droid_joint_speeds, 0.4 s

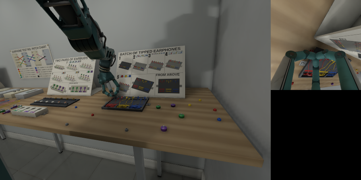R joints -76 48 37 22 -78 105, 213 520 20, 25 -15 -96, 81 -51 29, 0, tips 0 -8 138, 7 4 138, -7 4 138. Torso joints 685. Base. Camera 195 -172 255, 20 93 -30, 97 -24 -10

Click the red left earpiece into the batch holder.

[0.00, 0.05, -0.17, 0.01, 0.12, -0.06, 1.00, 0.000, 0.001, -0.005, -0.005, -0.002, -0.004, 0.003, -0.002, -0.007, 0.000, 0.000, 0.000, 0.000]
